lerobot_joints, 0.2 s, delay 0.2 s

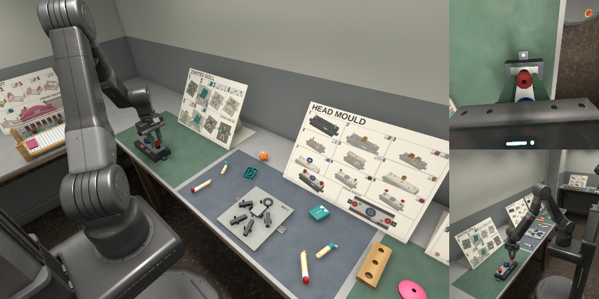R joints -57 47 92 0 41 145, 379 367 85, 0 0 -100, -100 -2 0, 28. Torso joints 484. Base. Camera 35 -532 687, 50 62 -60, 72 -69 -11
{"j1.pos": -56.6, "j2.pos": 47.1, "j3.pos": 91.9, "j4.pos": 0.2, "j5.pos": 40.7, "j6.pos": 145.2, "grip.pos": 25, "t1.pos": 484.3, "forward.pos": 0.0, "left.pos": 0.0, "turn_left.pos": 0.0}

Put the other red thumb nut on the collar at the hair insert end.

{"j1.pos": -56.6, "j2.pos": 47.3, "j3.pos": 92.0, "j4.pos": 0.1, "j5.pos": 40.6, "j6.pos": 161.8, "grip.pos": 34, "t1.pos": 484.1, "forward.pos": 0.0, "left.pos": 0.0, "turn_left.pos": 0.0}
